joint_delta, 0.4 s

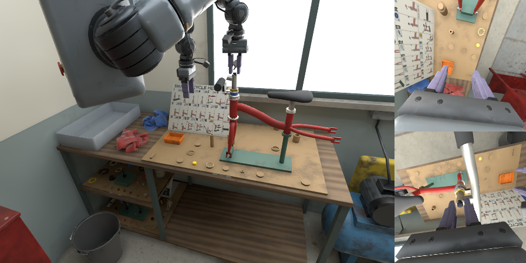R joints 119 4 -114 83 -72 30 129, 508 1 460, 0 0 -100, -64 77 -1, 22. L joints 113 36 -120 128 -66 5 -52, 371 166 347, 0 0 -100, -77 -64 0, 56. Torso joints 522. Base. Camera -79 -694 698, 42 75 -50, 85 -52 -6

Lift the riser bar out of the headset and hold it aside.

R500500500500500500499478 B500500500
